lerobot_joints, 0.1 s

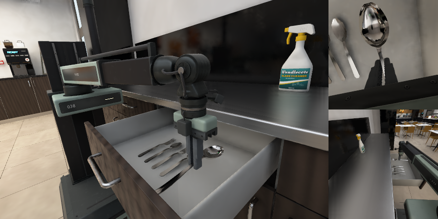R joints -11 243 0 -90 -79, 800 142 75, 0 0 -100, 100 0 0, 9. Torso joints 517. Camera 1064 -141 350, -78 56 -28, 60 79 -8
{"j1.pos": -10.7, "j2.pos": 243.1, "j3.pos": 0.0, "j4.pos": -89.9, "j5.pos": -79.4, "grip.pos": 8, "t1.pos": 516.7}

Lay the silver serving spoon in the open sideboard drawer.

{"j1.pos": -10.7, "j2.pos": 243.1, "j3.pos": 0.0, "j4.pos": -89.9, "j5.pos": -79.4, "grip.pos": 0, "t1.pos": 489.1}
